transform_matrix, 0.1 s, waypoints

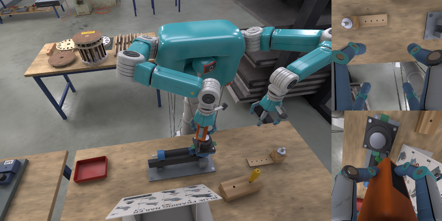R 459 -57 354, 0 -2 -100, 91 -41 1, 35, tips 0 -23 122, 24 0 122, 0 25 122, -24 0 122. L 394 240 328, 0 0 -100, 71 -71 0, 85, tips 0 50 124, 49 0 123, 0 -49 123, -49 0 123. Base. Camera 895 -209 962, -68 1 -73, 7 100 -5
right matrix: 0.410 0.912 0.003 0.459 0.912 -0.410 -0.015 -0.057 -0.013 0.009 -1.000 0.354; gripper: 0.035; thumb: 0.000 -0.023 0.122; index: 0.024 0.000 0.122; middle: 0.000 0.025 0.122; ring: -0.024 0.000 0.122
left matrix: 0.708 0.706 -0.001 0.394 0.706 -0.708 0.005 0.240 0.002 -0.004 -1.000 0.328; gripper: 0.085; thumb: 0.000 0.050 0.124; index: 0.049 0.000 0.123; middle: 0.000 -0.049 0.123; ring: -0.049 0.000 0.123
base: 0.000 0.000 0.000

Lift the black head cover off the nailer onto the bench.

right matrix: 0.404 0.915 0.003 0.467 0.915 -0.404 -0.007 -0.078 -0.005 0.006 -1.000 0.374; gripper: 0.020; thumb: 0.000 0.007 0.101; index: -0.018 0.000 0.088; middle: 0.001 -0.018 0.088; ring: 0.018 0.000 0.089
left matrix: 0.702 0.712 0.000 0.394 0.712 -0.702 0.005 0.235 0.004 -0.003 -1.000 0.343; gripper: 0.086; index: 0.050 0.000 0.123; middle: 0.000 -0.050 0.123; ring: -0.050 0.000 0.123
